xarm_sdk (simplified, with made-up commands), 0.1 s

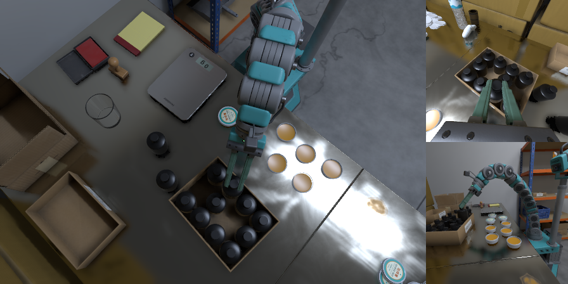R 668 302 944, 64 31 -70, 44 -90 0, 22. Camera 793 341 1653, -23 -20 -95, -67 74 1
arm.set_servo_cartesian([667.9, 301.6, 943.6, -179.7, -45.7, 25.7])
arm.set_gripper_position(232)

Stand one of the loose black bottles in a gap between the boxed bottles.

arm.set_servo_cartesian([668.1, 301.1, 925.5, -179.9, -45.6, 25.7])
arm.set_gripper_position(0)
